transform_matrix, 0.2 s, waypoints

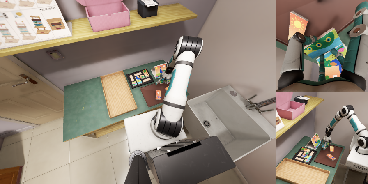R 545 -303 93, 11 -6 -99, 99 -9 11, 56, tips 0 -36 146, 107 -35 134, 21 30 147, -21 29 146, -105 -34 136. Base. Camera 7 166 938, 48 -14 -87, -27 -96 0
matrix: 0.097 0.990 0.105 0.545 0.994 -0.091 -0.061 -0.303 -0.051 0.110 -0.993 0.093; gripper: 0.056; thumb: 0.000 -0.036 0.146; index: 0.107 -0.035 0.134; middle: 0.021 0.030 0.147; ring: -0.021 0.029 0.146; little: -0.105 -0.034 0.136
base: 0.000 0.000 0.000

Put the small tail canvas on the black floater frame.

matrix: 0.391 0.904 0.171 0.556 0.920 -0.381 -0.091 -0.284 -0.017 0.193 -0.981 0.099; gripper: 0.053; thumb: 0.000 -0.034 0.147; middle: 0.021 0.028 0.147; ring: -0.021 0.028 0.146; little: -0.110 -0.036 0.131
